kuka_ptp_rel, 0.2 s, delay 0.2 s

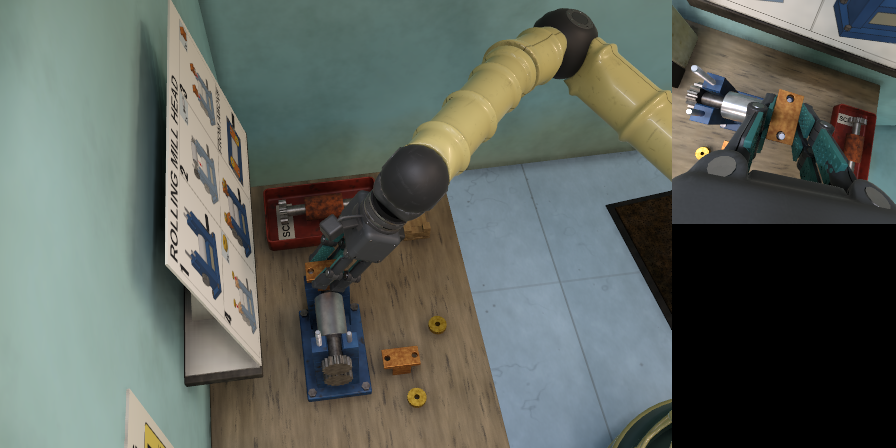R joints 136 80 63 111 -99 -84 -131, 692 -558 189, 48 -16 -86, -33 -94 -1, 30. Torso joints 415. Camera 898 -49 1143, -22 -51 -84, -89 45 -4

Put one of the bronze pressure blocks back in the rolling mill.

PTP_REL {A1 -0.18, A2 0.15, A3 -0.26, A4 0.17, A5 -0.26, A6 0.35, A7 0.12}
GRIP(21.2)
